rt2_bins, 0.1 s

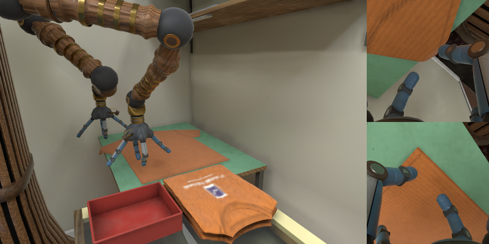R 436 -94 921, 0 0 -100, -3 100 0, 55, tips 0 -37 179, 142 0 161, 0 37 179, -139 0 163. L 335 367 921, 0 0 -100, 0 -100 0, 54, tips 0 37 179, 146 0 158, 0 -37 179, -146 0 157. Base. Camera 207 -1065 1377, 40 87 -28, 90 -43 -3

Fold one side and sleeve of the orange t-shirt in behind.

0 128 128 121 128 128 128 184 128 128 128 129 128 127 128 128 128 128 128 128 128 128 121 128 128 128 184 128 128 128 128 128 128 128 128 128 128 128 128 128 128 128
